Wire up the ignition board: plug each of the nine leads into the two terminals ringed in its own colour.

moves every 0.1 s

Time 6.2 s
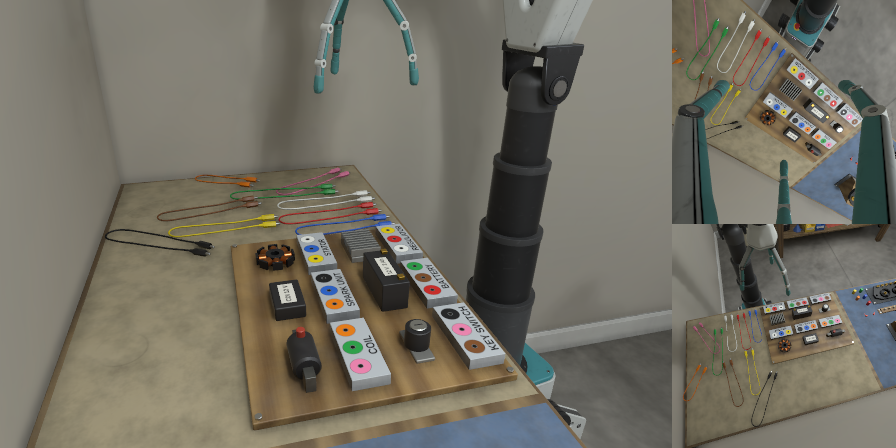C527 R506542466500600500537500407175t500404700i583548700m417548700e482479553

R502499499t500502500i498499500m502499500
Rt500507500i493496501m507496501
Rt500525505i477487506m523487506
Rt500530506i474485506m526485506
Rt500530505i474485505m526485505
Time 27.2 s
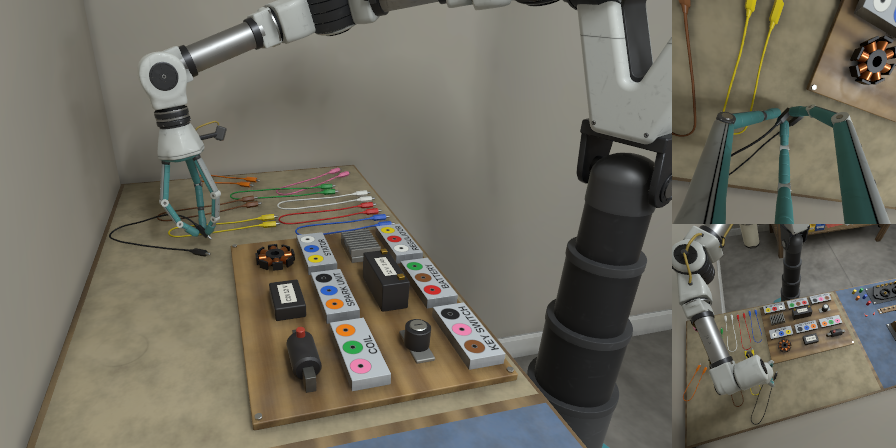C527 R432614469513599494506493400014t500488700i513508700m490507700e497516516

Rt500503498i496498500m503500499
Rt500504498i495497499m503497499
Ri493496498m503495499
Rt500503500m502493499
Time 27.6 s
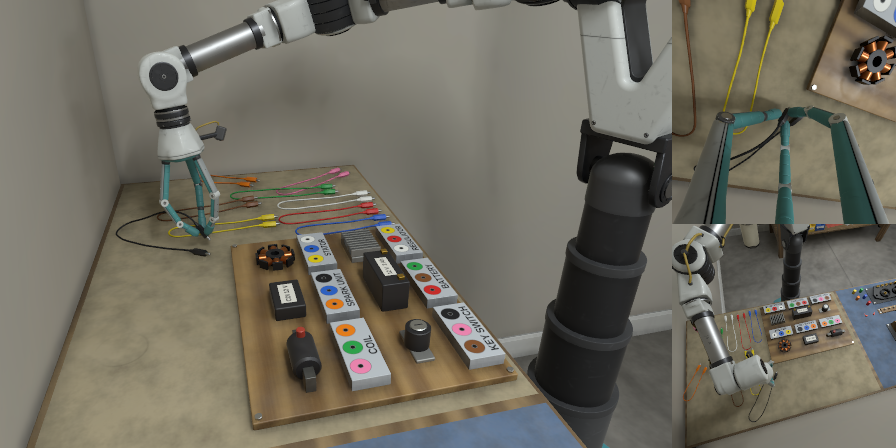C527 R432614469513599494506493400011t500489699i511506701m490507699e497516516

Rt500503501i494496498m502493500
Rt500503501i496497498
Rt500503500i498498498
Ri500499499m505497498
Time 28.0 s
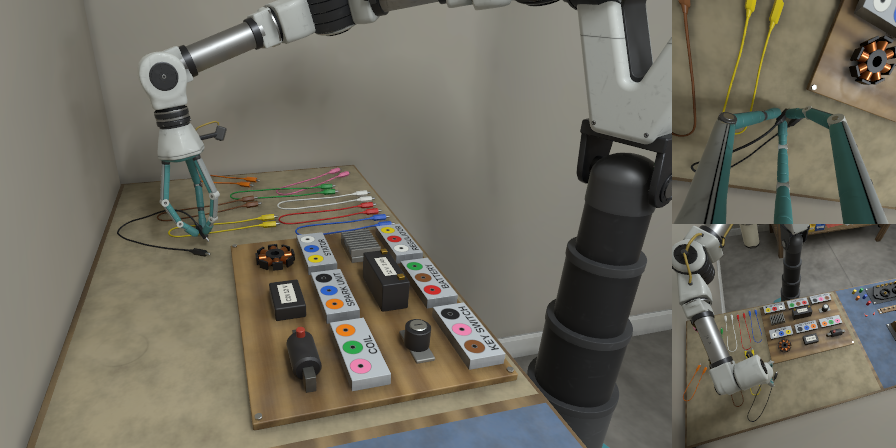C527 R432614469513599494506493400010t500488701i508505700m488504701e497516516

hold
hold
R500493500t500505499m505499499
R498488501t500512496i490495496m513494495
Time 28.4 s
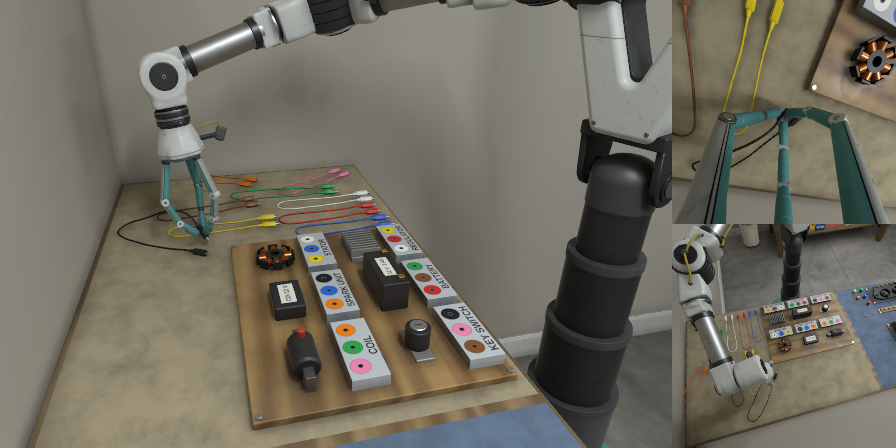C527 R432614469513599494506493400010t500488701i509505699m490505700e497516516

R496483502t500518492i481489491m521488490
R495482503t500521491i475486488m526483486
R497486503m525482487
Rt500513495i483490493m518486491
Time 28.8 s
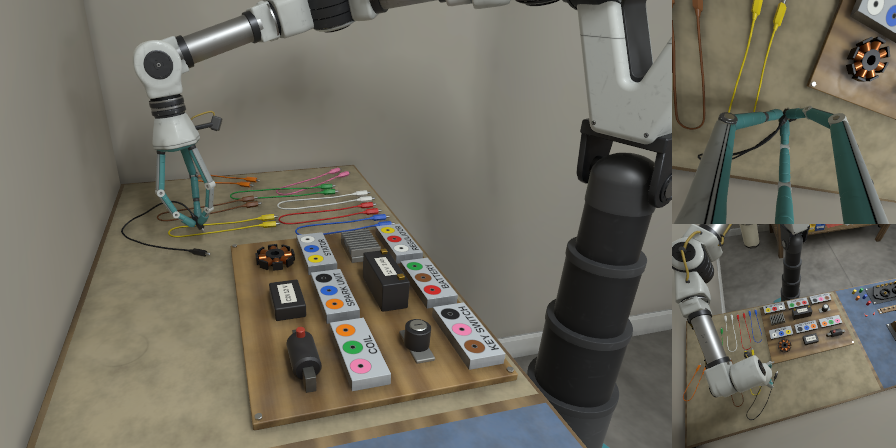C527 R430609470513599494506493400006t500491699i508505698m492506700e497514516

R501496500i484491493
Rm518486491
hold
hold
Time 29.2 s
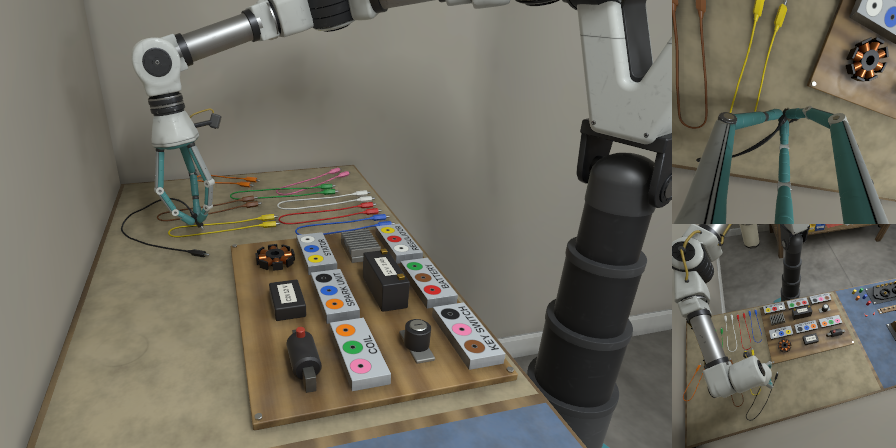C527 R430609470513599494506493400006t500491699i508505698m491506700e497514516

hold
hold
R502488498
R502476496i483492493m518485491
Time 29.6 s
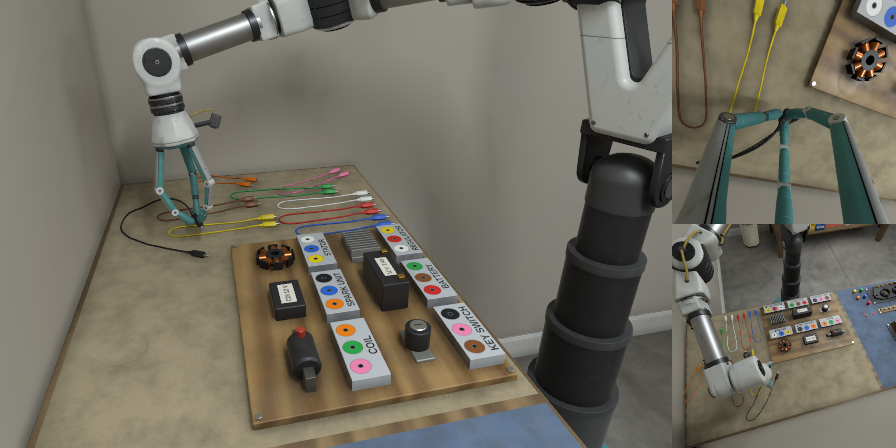C527 R430608470513599494506493400006t500491699i508505698m491506700e497513516

R502460494
R503448491500500501500
R503438489500498502500
R504432488501497502500
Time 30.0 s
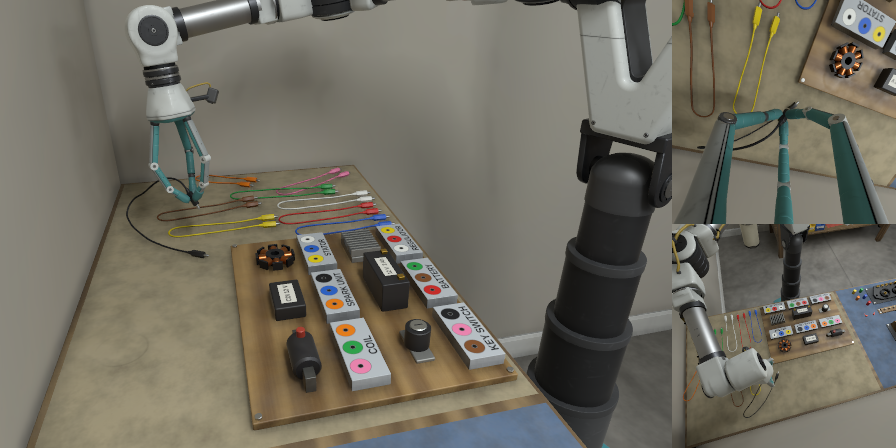C527 R430594468512599493506493400006t500490699i507505698m490505700e497508519

R504429488501496503500
R504428487501495503500
R504428487502494503500
R504428488502494503500
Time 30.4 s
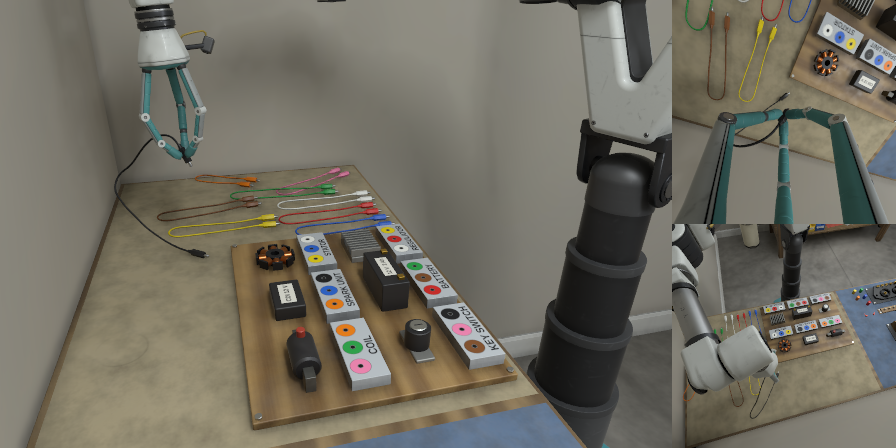C527 R430571464509599495512494401006t500490699i507505698m490505700e497501519

R504428488502494504500
R504427487502493505500e497474492
R505428488502493505500e497471490
R505428489502492505500e497472489
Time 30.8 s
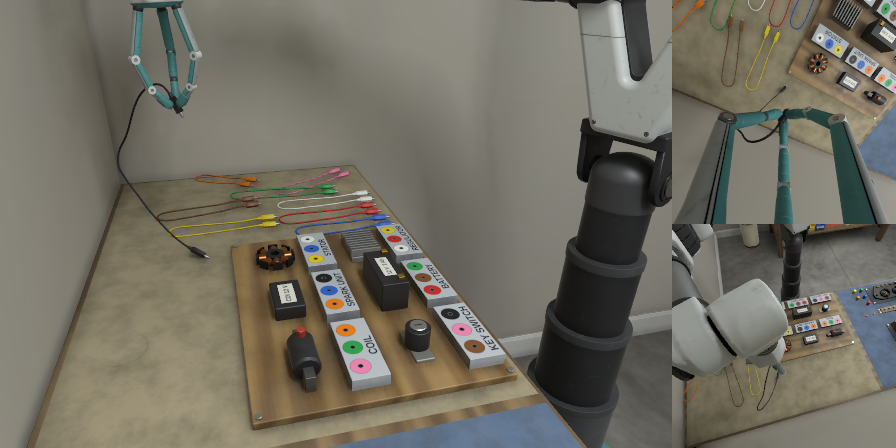C527 R431548460504600498519497402006t500490699i507505698m490505700e496492517

R506428491502492505500
R506427494501492505500
R507428501501492506500
R508433508501492506500e506470500
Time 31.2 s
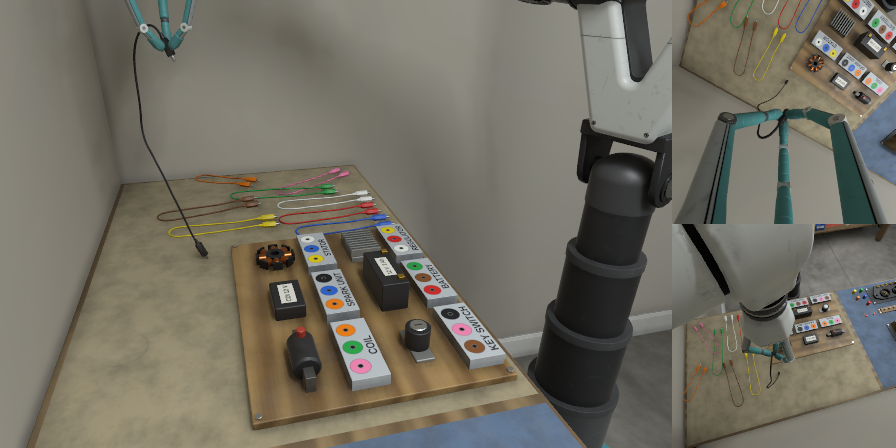C527 R431524458498600499528500404006t500490699i507505698m490505700e496483514

R510451514501491506500t500513496i484491493e510477510
R511472512502492506500
R507491490501491506500
R502503462501491506500
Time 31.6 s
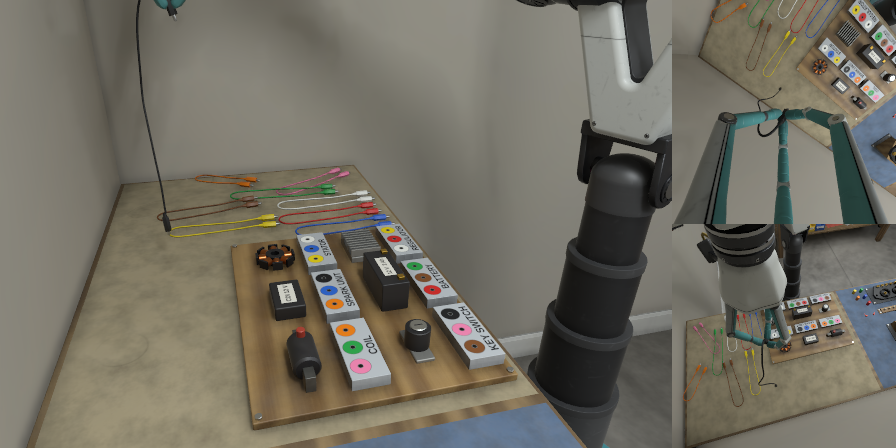C527 R434512461491600500537503407006t500490700i506505698m490503700e498477517

R498514442501491506500
R498525436501492506500t500514495i487491494m520488490
R503537445500492507500
R511546457499492507500
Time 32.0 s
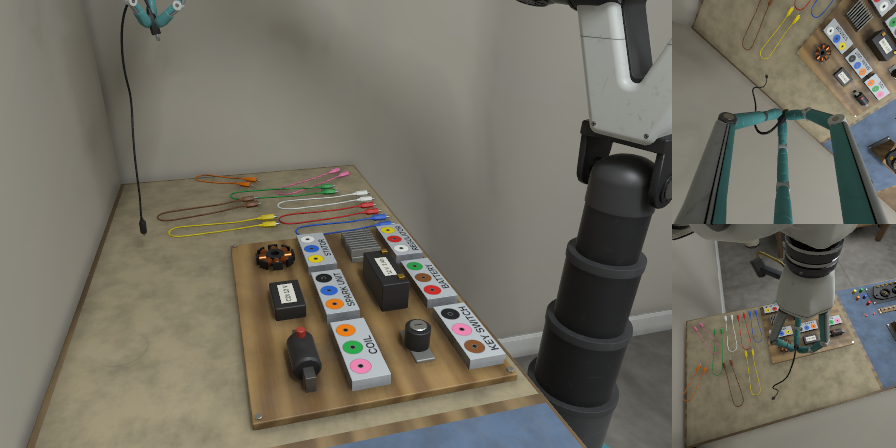C527 R432519442485599500546507411006t500490700i506505698m490503700e494478508

R528548469499491506500
R543544478499492506500i487490494m521489491
R557537484499492505500
R564532489499492505500t500515495m522488490
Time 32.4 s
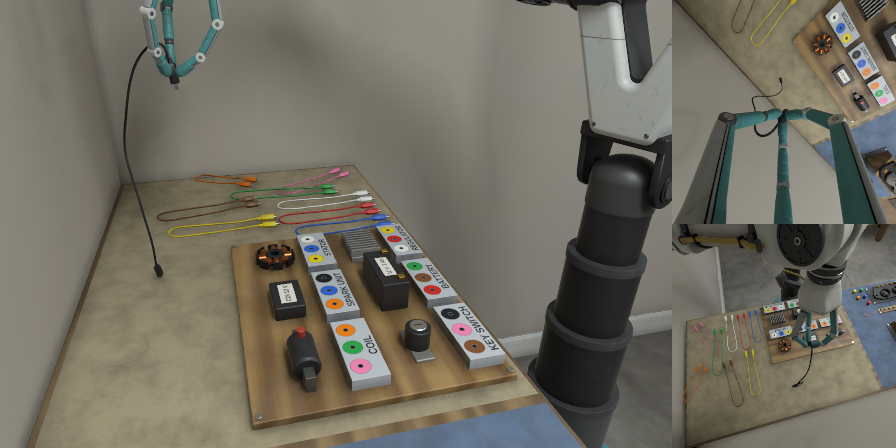C527 R442535433477597498553511416006t500490700i506505698m490503700e495485513

R565533492499492505500t500517493i484488492m524487488e512511527
R562537494499493504500t500519493i481487491m526485487e511513524
R556545494499493504500t500520492i480486490m527485486e509518520
R549551495499494503500t500517494i484488492m524487488e507522516
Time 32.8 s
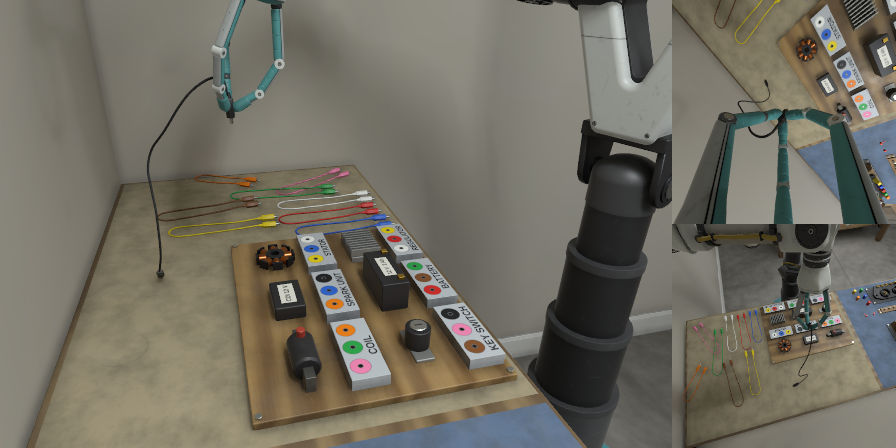C527 R462547431472596495559513421006t500490700i506505698m490503700e498489520

R541557495499494503500t500514496i488490495m520489491e506520513
R534561496499494503500
R530564496499495503500
R527566496499496502500t499514495i487489494
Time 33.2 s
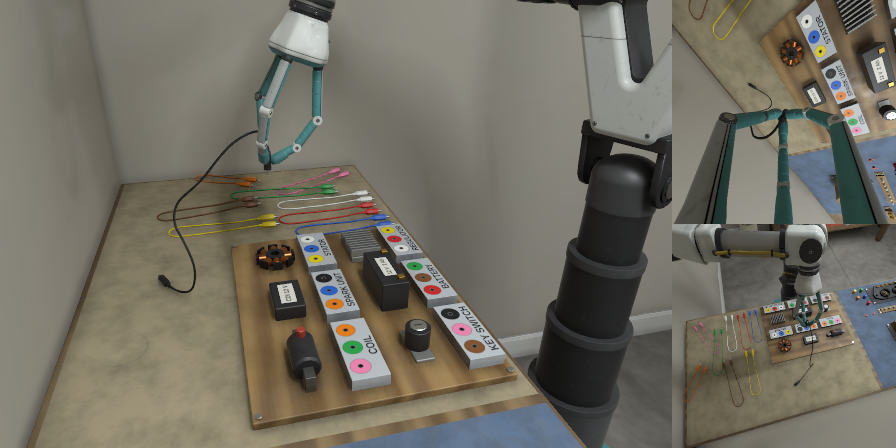C527 R473567429468594492564515425006t500490700i507504698m491504700e499496523

R527565496
R527563495499498501500
R528556495
R528549495e496516490
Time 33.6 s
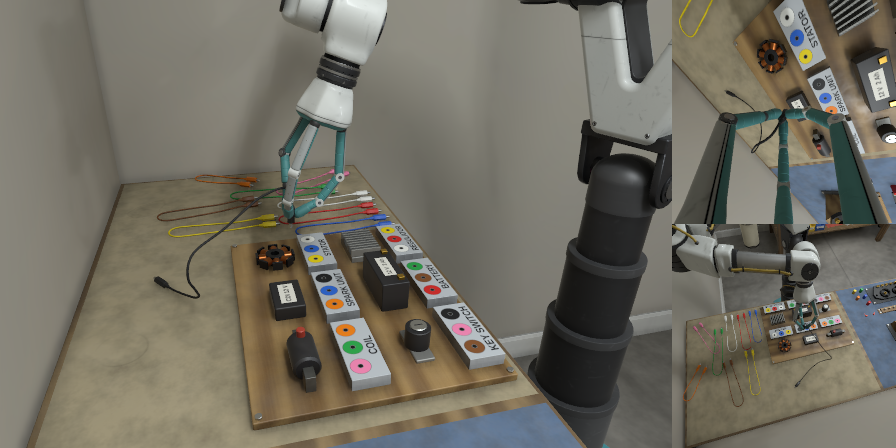C527 R482588428467594491565515426006t500490700i507504698m491504700e498503521

R527540496500500500500e496514490
R525532496
R522523496
R517516497
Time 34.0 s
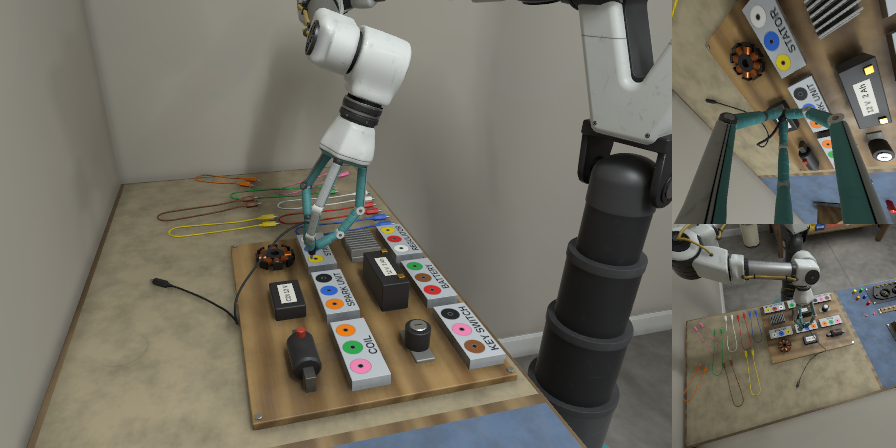C527 R489600426467594491565515426006t500490700i507504698m491504700e496508517

R511509498
R506504499
hold
hold
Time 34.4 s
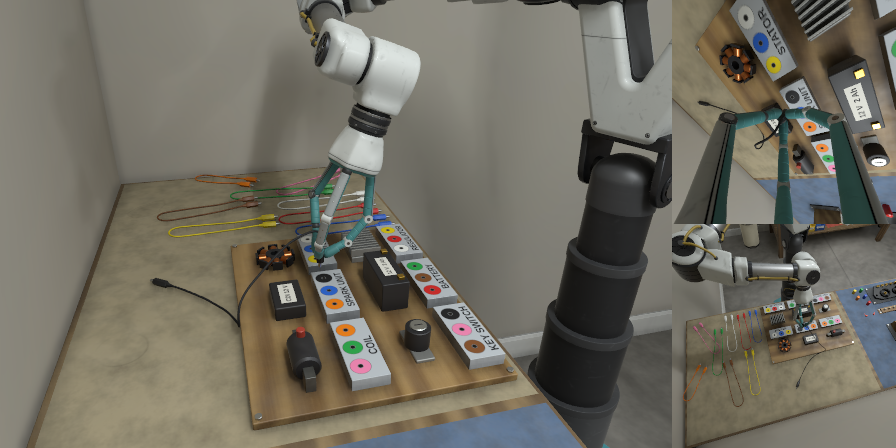C527 R492603426467594491565515426006t500490700i507504698m491504700e496510515

hold
R503505503503500497500i486490494m519487491
R504511505505501495500
R504514506505501495500
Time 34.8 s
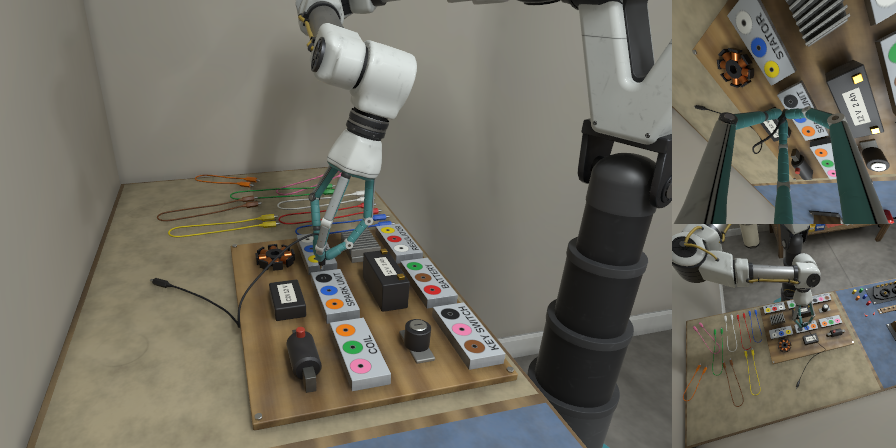C527 R493605427470595494566516426006t500490700i507504698m491504700e496510515

R504514503
R502511502
R502509500
R501508500
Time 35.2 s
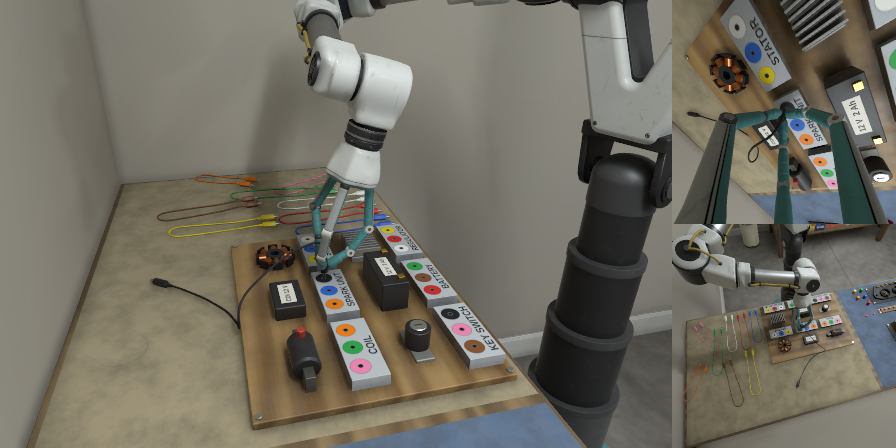C527 R493609428472596496566516426006t500490700i507504698m491504700e495512514

R501508500
hold
R502503500t499516494i485490493m520487490
Rt499518493i483489492m522486489
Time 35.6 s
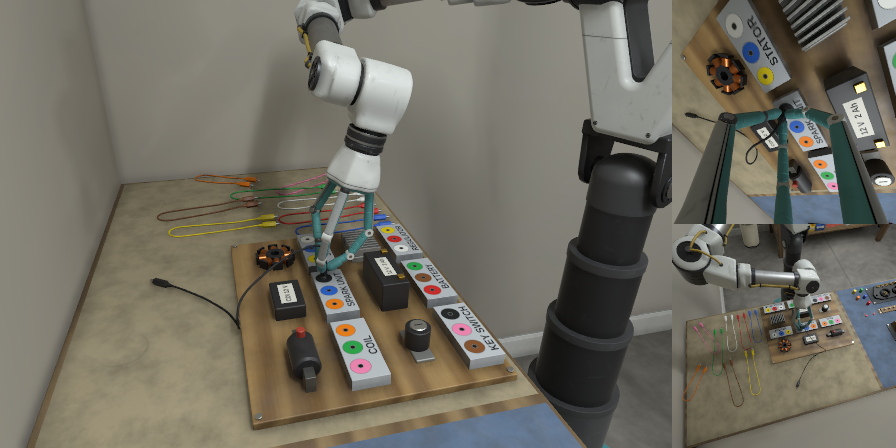C527 R493610428472596495566516426006t500489700i507504698m490503699e495513513

Rt499520492i481487491m525485488
Rt499521492m526485487
Rt499520492i480487490
R501503500t499520492
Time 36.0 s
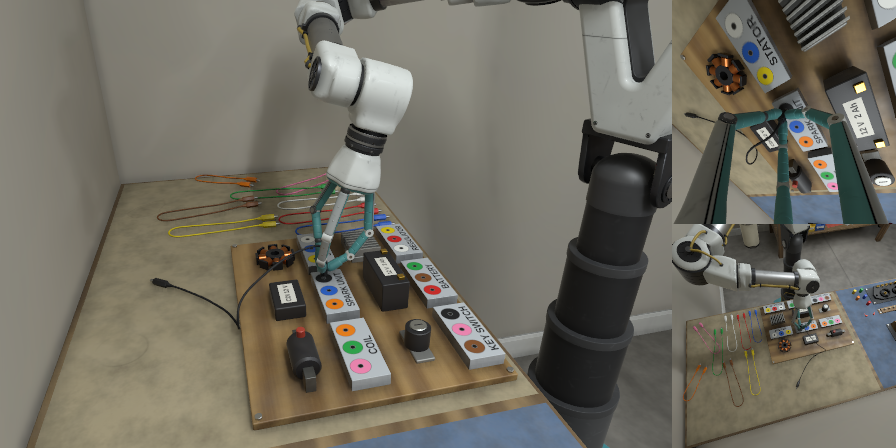C527 R493610428472596495566516426005t500490700i506504698m491503699e495513513

R501505500
R501507500
R501508500
R502508500t499520492i482487491
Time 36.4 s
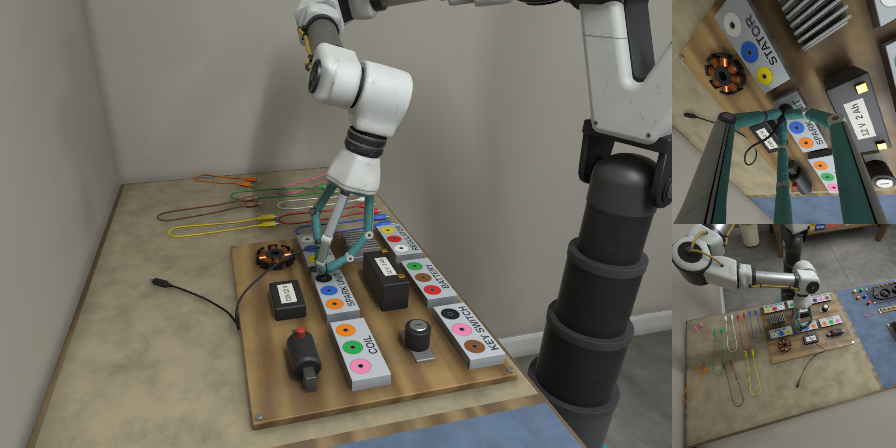C527 R493611428472596495565516426005t500489700i506503697m490502699e495513513

hold
hold
hold
hold
R501499501
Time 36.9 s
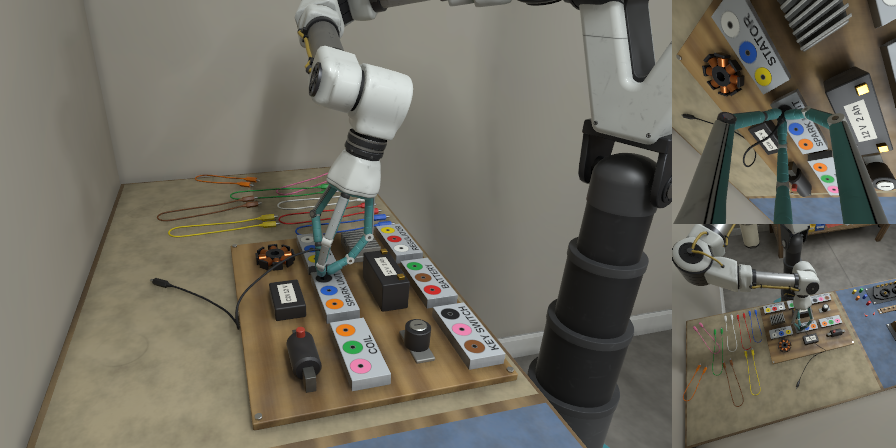C527 R493612428472596495565516426005t500489700i506503697m490502699e495514513

R501496501e501495503
hold
hold
R502497500t499519493i484487492m524486488
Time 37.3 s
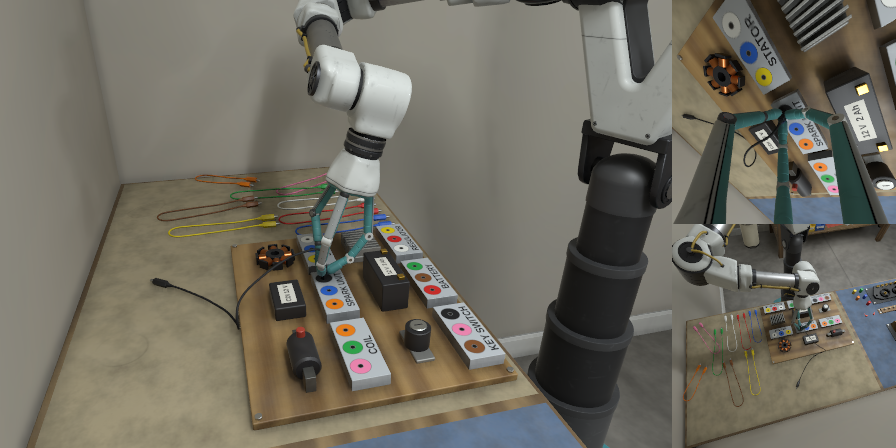C527 R493612428472596496566516426006t500490699i506504698m490503699e495513513

Rt499520492i482485491m526485487
Rt499521492
Rt499521492
Rt500496499i504503499m495503499
hold
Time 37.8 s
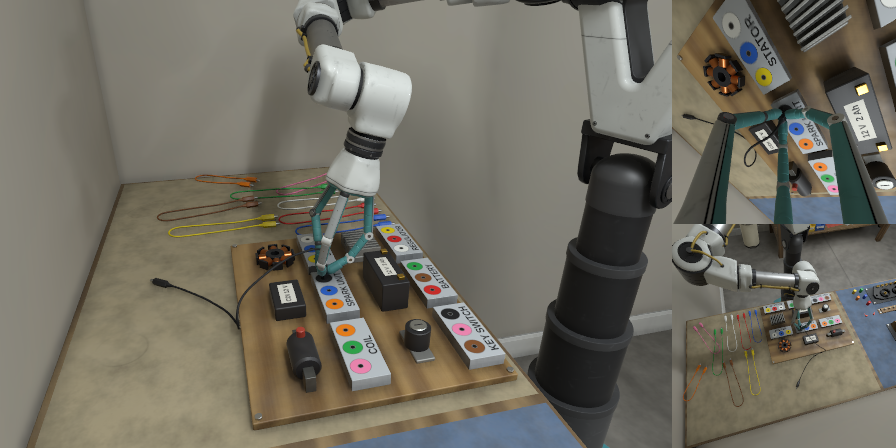C527 R493612428472596496566516426007t500489699i507504698m490504699e495513513

Ri504503499
Rt500495499i506503500m494503500
Rt500492501i506503502m493504501
Ri504502502m495504501
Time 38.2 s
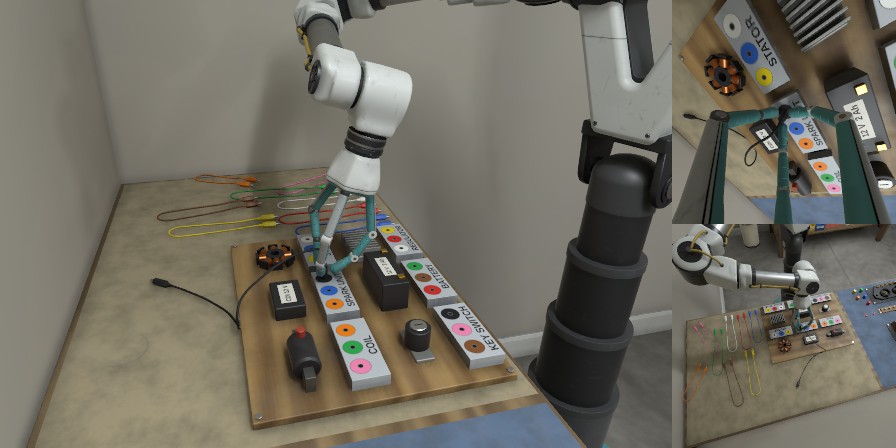C527 R493611428472596496566516426022t500482698i514508698m483508699e495512513

Rm498503501
hold
hold
hold
R501488499500500499500
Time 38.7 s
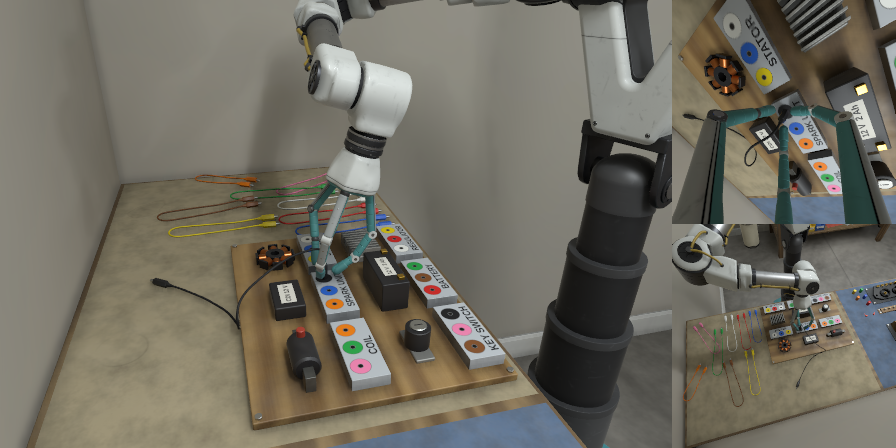C527 R493611428472596496566516426028t500478699i515509699m481511700e495512513

R500476499501499497500
R498460499502496493500
R495451500503491488500
R489447500505483485500
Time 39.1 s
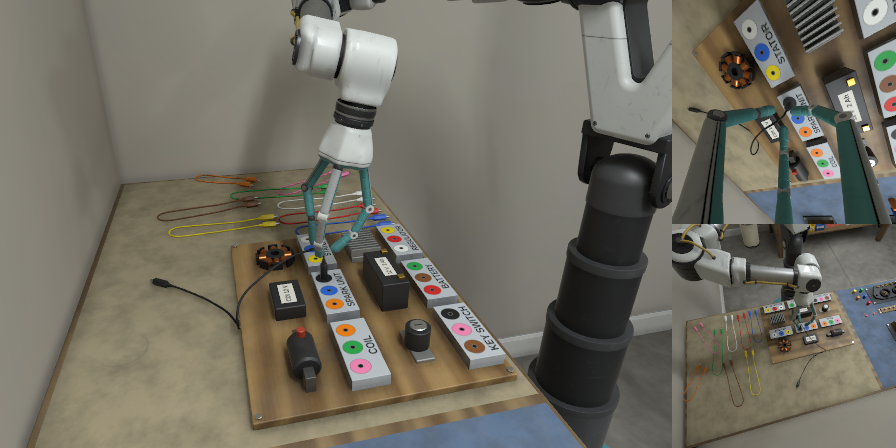C527 R492599428481598497571511430028t500478699i515509699m481511700e496508515

R481450500506476483500
R473458500507470483500e498482498
R467467500507467484500
R462477500508465486500
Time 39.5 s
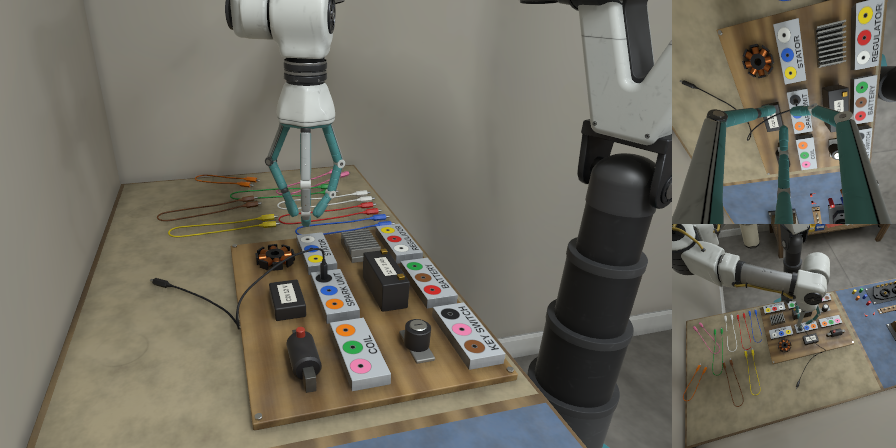C527 R484587429500600502591501458028t500478699i515509699m481511700e495502515

R461485500508464489500
R460492500508462492500
R460496501506461495500
R461498501504459497500
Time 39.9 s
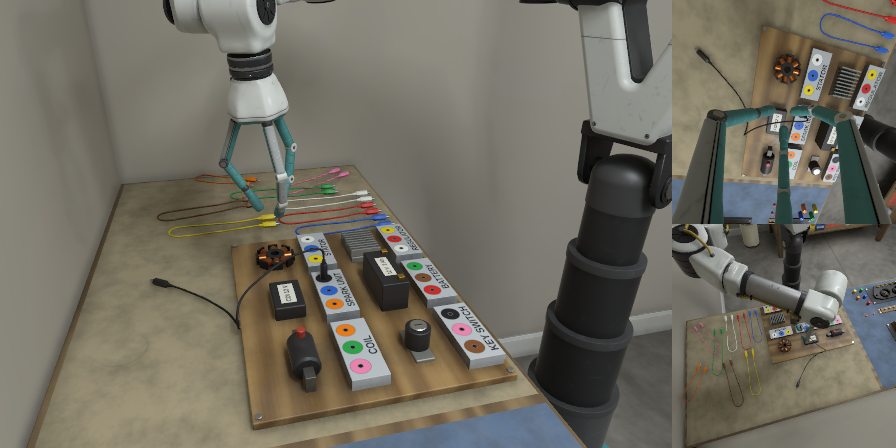C527 R471584430507599512600493499028t500478699i515509699m481511700e492501507

R461498502502458499500
R461499503501458500500
R461499503500458501500
R461499503500457501500
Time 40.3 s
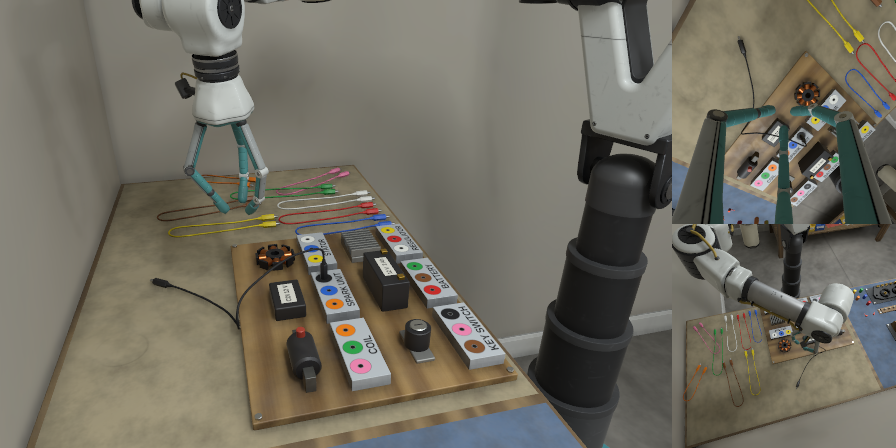C527 R457584431502599515589492544028t500478699i515509699m481511700e490501502

R461498503500457501500e498494494
R460500503500457501500
R459502503500458501500
R459508504500458501500
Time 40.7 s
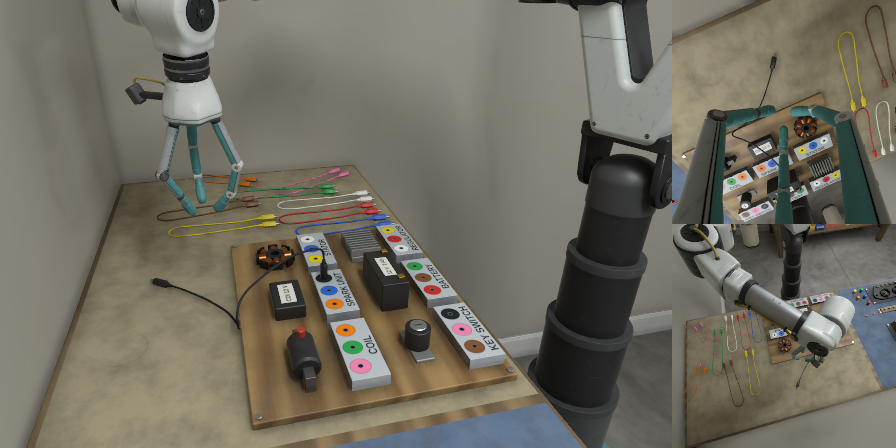C527 R443585432495599514558492581028t500478699i515509699m481511700e489499500

R459514504500457501500
R462525504500457501500
R464533504500458501500
R471541504499462501500
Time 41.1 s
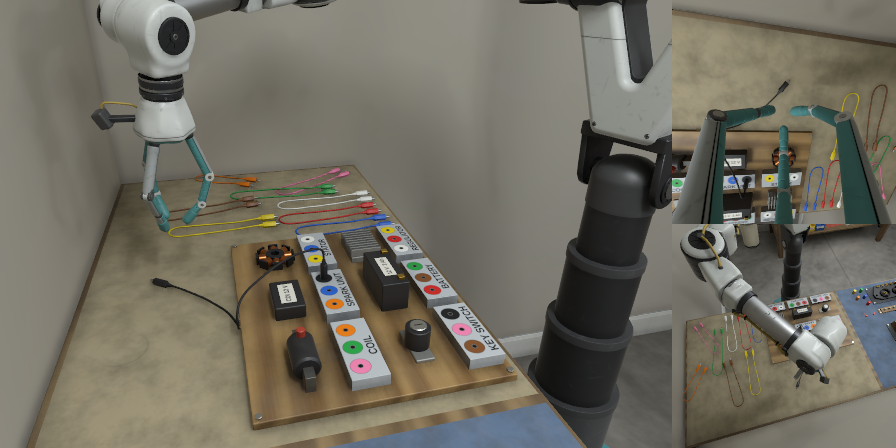C527 R430593433489599510515492599028t500478699i515509699m481511700e489502498

R477544503499467501500
R484542502499477501500
R489536501500487501500
R493528500
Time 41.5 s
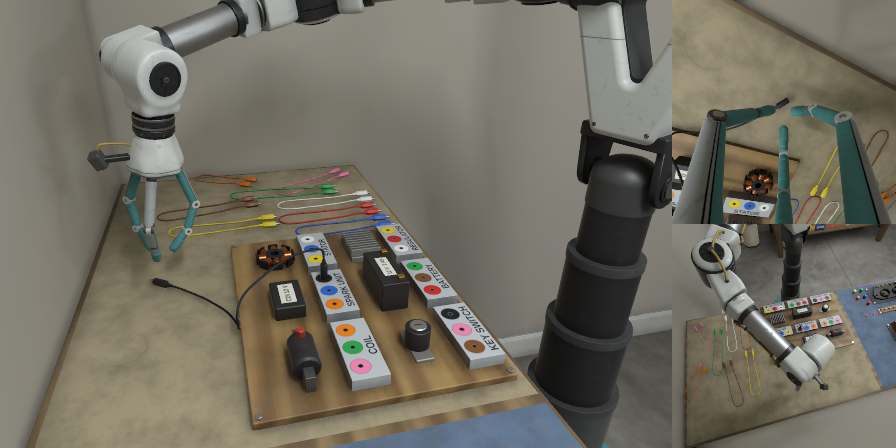C527 R424607434487599506490492599028t500478699i515509699m481511700e489509496

R496521500
R498512500
hold
hold
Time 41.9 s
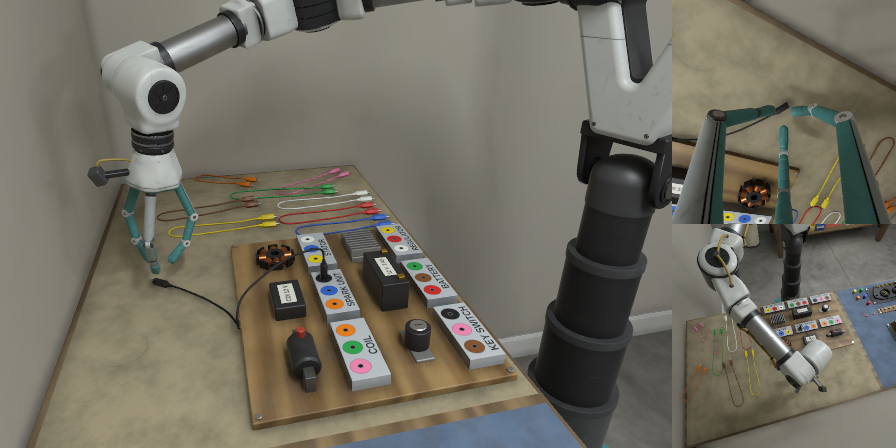C527 R422612434486599506489492599028t500478699i515509699m481511700e489512494

hold
R502507499500497500500
R503516498500495500500
R503521498
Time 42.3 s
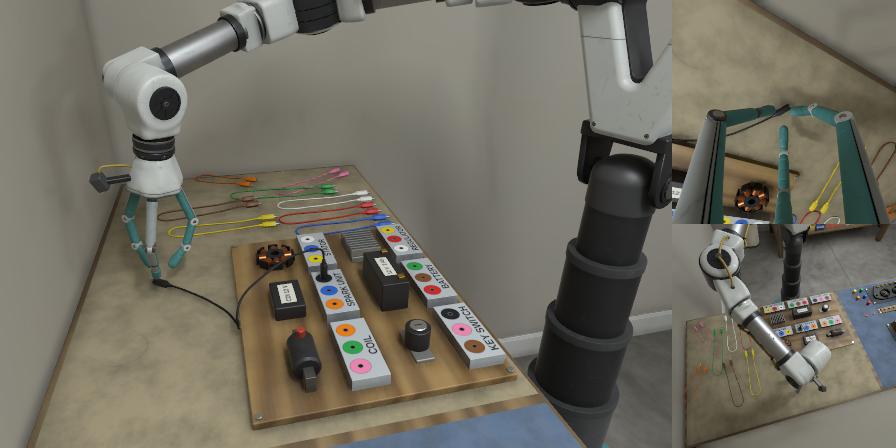C527 R422615433486599506486492599028t500478699i515509699m481511700e489513493

R503520498500497500500
R502514499
R502509500
R501505500
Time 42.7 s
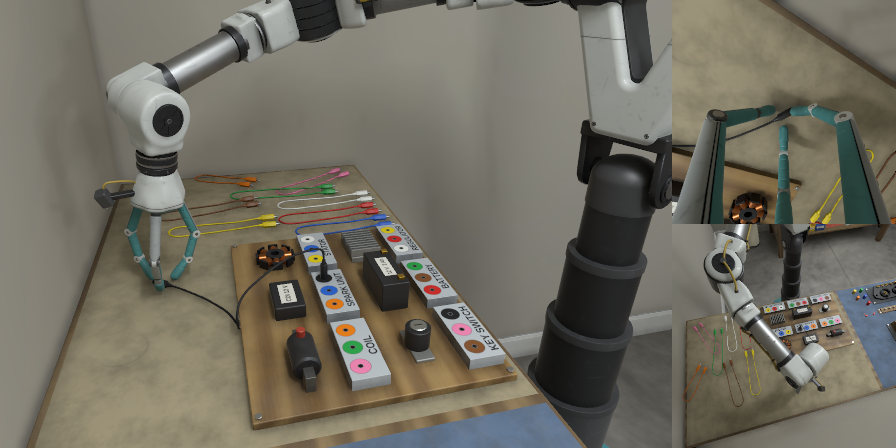C527 R423620433486599505484492598028t500478699i515509699m481511700e489516492

R499502500
R499502501i500500501
R498503501i500499501
Ri500498501
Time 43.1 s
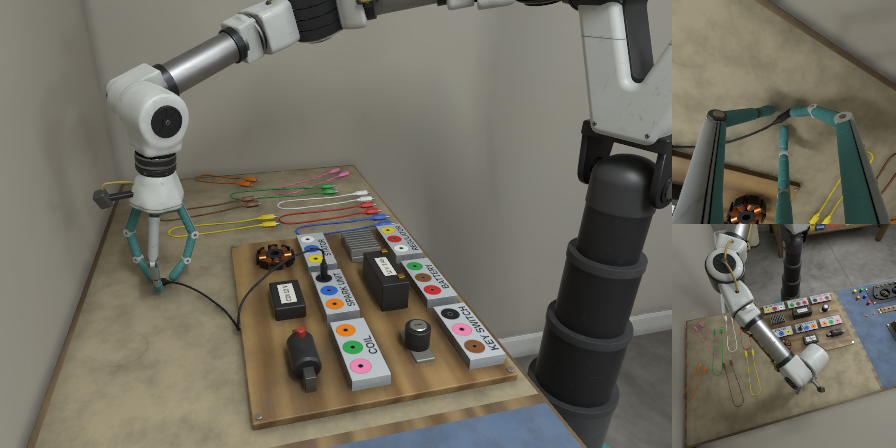C527 R422620434486599505484492598028t500478699i514509699m481511700e489516491

Ri500497501
Ri500496501
Ri500496501
hold
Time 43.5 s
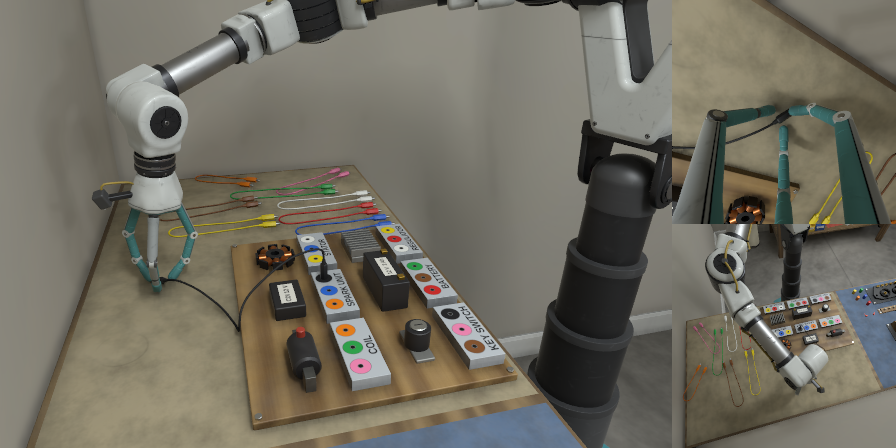C527 R421621434486599505484492598027t500478699i515506699m481511700e489517491

Ri500499501
Rt500503500i499502501m504498500
Rt500503501i498506501m503499501
Ri498504501m503498501
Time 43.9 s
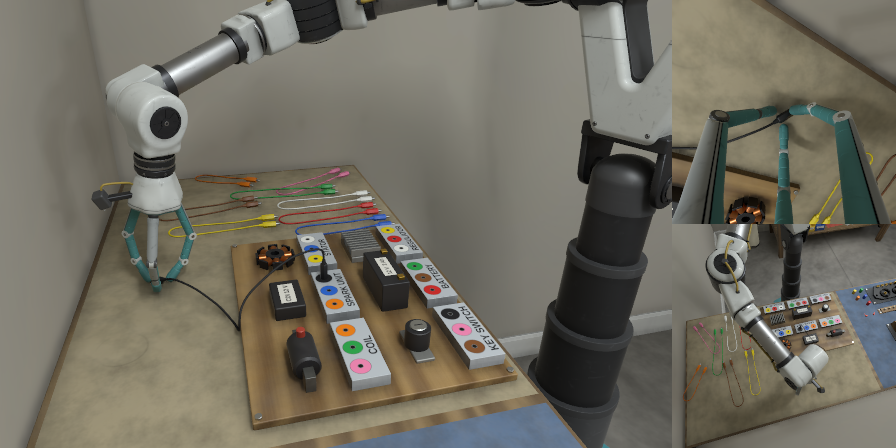C527 R421621433486599505484493598024t500481700i515508699m483510700e489517491

Rt500504500m504498500
Rt500505500m505497500
Rt500505499m505497499
Rt500505500m504498500
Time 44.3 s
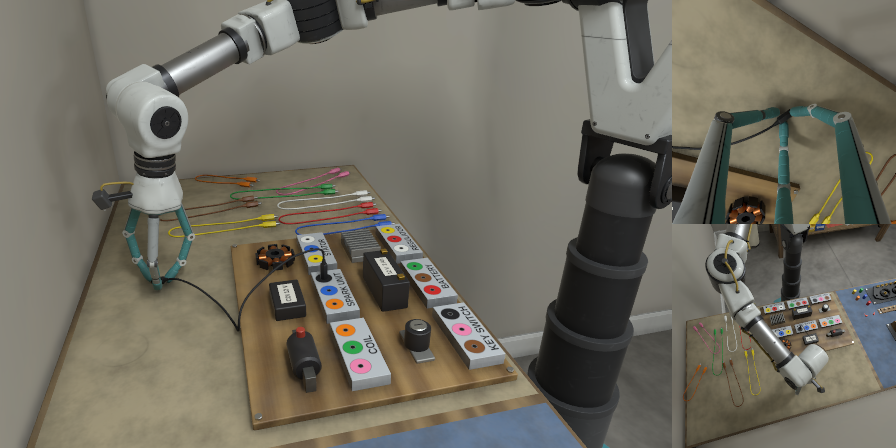C527 R421621433486599505484493598017t500486700i515509699m487507700e489517491

Rm506497499
Rt500502500m507497498
Rt500502499m507496497
Rt500503498
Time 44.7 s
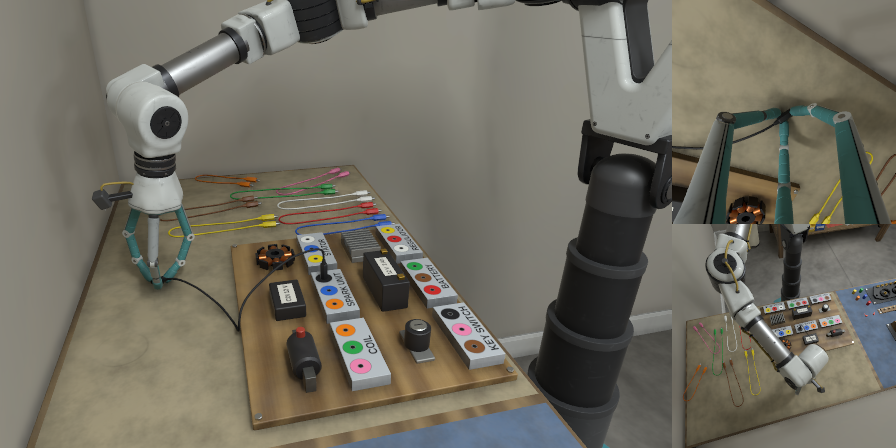C527 R421621433486599505484493598015t500488700i515509700m490506700e489517491

Rt500504498
Rt500506498m506496498
hold
hold
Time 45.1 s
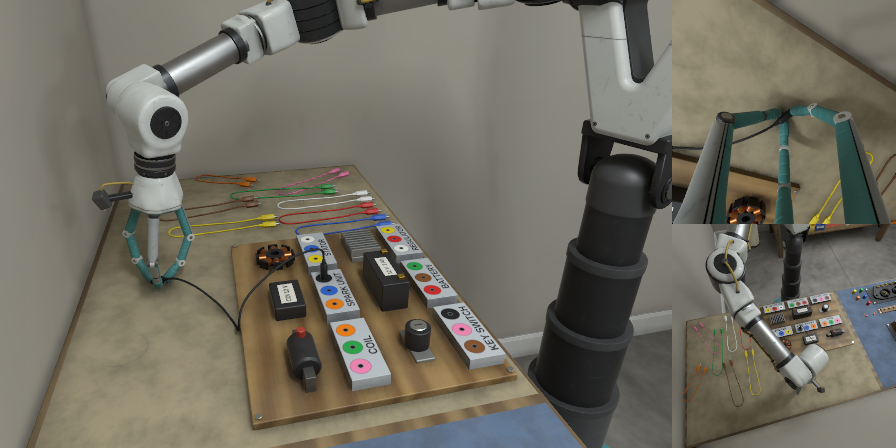C527 R421621433486599505484492598015t500489699i515509700m490507700e489517491

R502495501
R502489501
R503482500
R505478498t500499501m501497499
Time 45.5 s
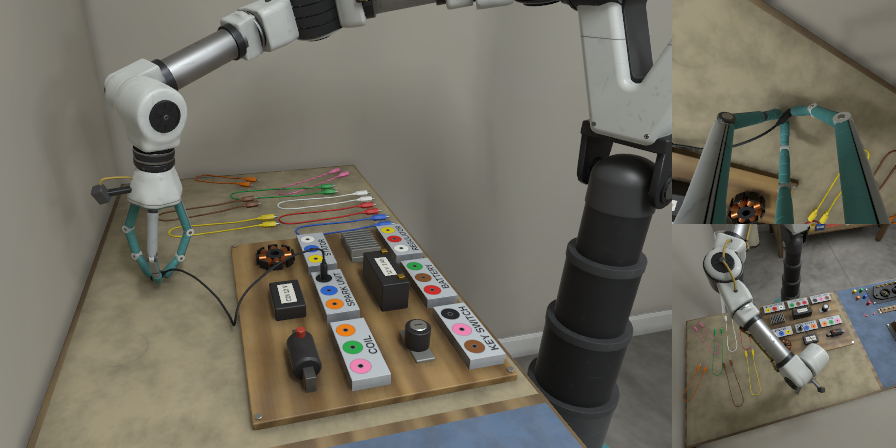C527 R422618434486599505484493598014t500490699i516510701m490507700e489515492

R505482498m501496499
Rt500498502m501494499
Rt500500501m503495499
Rt500503499m504496498
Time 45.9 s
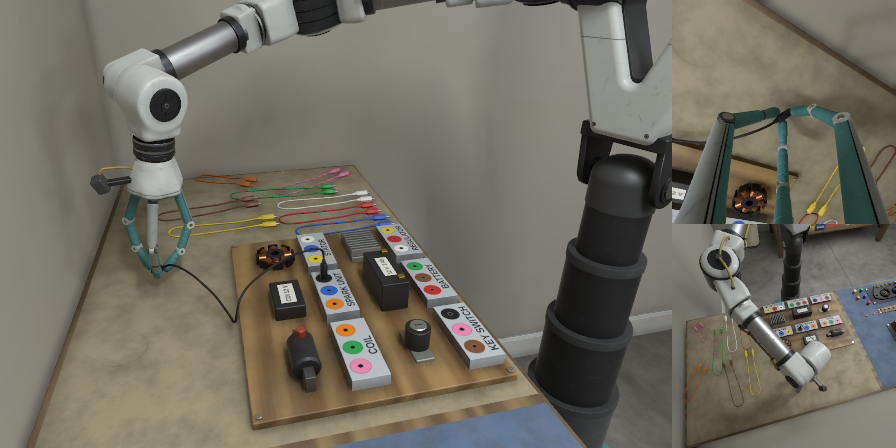C527 R422615433486599505484493598015t500486701i515510701m490503700e489513493

R502498500m505498498
hold
Rt500503498i495496499m500503500
Ri495495499m500503501
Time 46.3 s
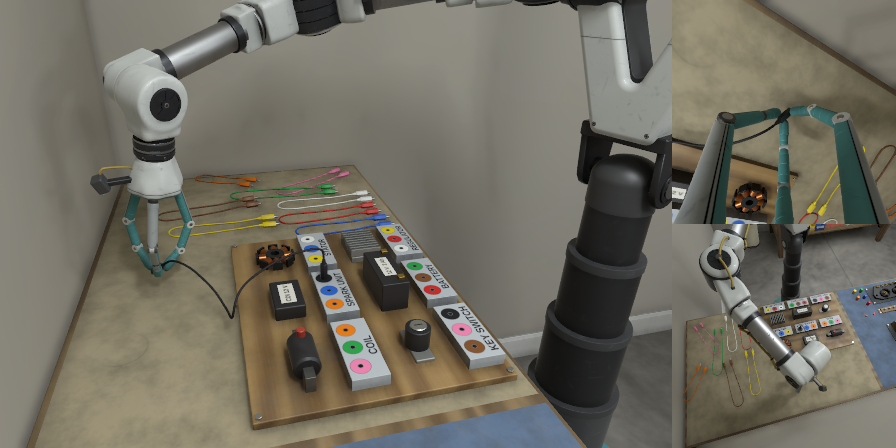C527 R422614433486599505484493598014t500488700i515509700m491505699e489513493

Ri495494498m499503501
Rt500502499i495495498
Rt500501500i494496498m501498500
Rt500501501m501497499
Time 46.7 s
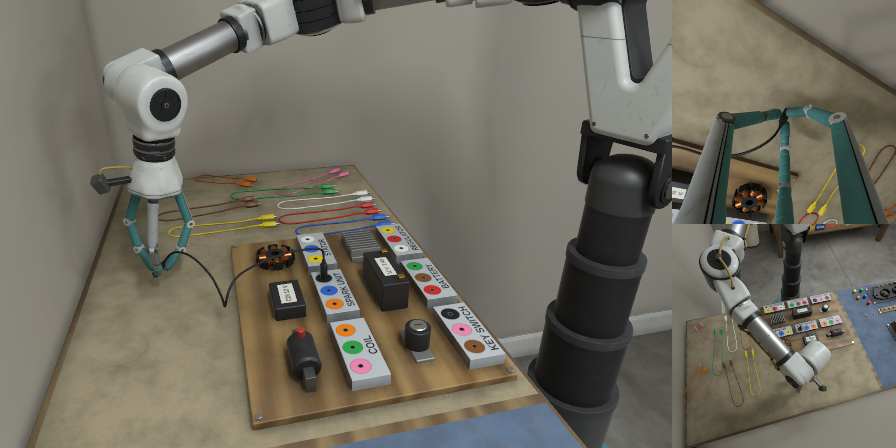C527 R422614433486599505484493598010t500489699i510504699m489507701e489513493

hold
hold
hold
hold
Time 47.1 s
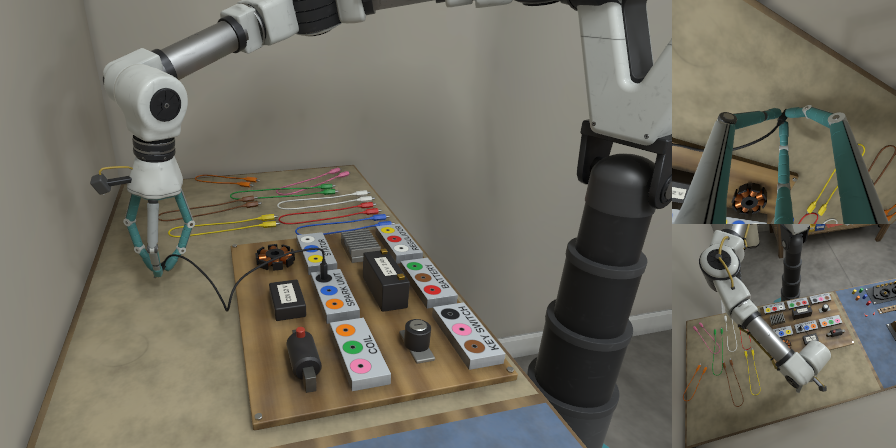C527 R422614433486599505484493598010t500489700i509504699m489506700e489513493

R504493499t500503499i499501500m503499499
R506488498t500509497i492497497m510495496
R508483497t500514495i486492494m516491493
R509483497t500514494i482489492m518489492
